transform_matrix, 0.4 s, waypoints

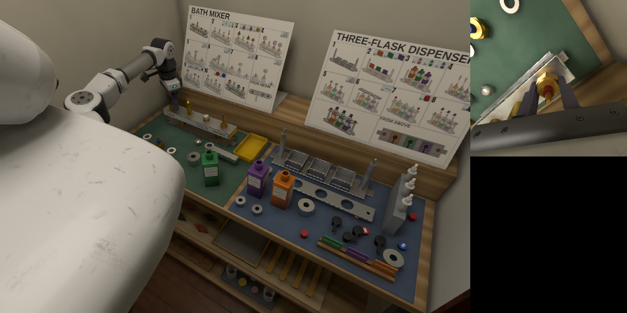R 831 286 87, 0 -1 -100, 59 81 0, 34. Camera 97 -315 676, 65 30 -69, 40 -91 -1
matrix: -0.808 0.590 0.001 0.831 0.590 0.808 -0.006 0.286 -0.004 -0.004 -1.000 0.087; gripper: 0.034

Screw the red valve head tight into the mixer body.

matrix: 0.046 0.999 0.008 0.829 0.999 -0.046 -0.001 0.288 -0.001 0.008 -1.000 0.087; gripper: 0.023
